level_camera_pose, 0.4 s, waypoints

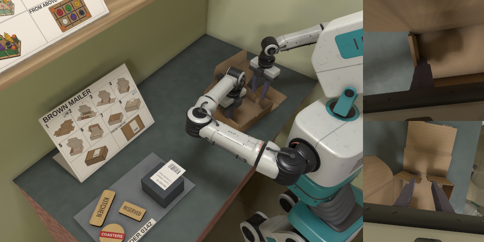R 352 1052 1143, -1 100 0, 68 1 -74, 44. L 203 1092 1007, 0 100 1, 75 0 66, 0. Base. Camera 1130, 0 74 68, 100 0 0
R588763536499600500568501426044 L551773502500600501575500566000 B500500500

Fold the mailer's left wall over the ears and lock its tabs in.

R589767537500600500567500426049 L549777501499600500575500566000
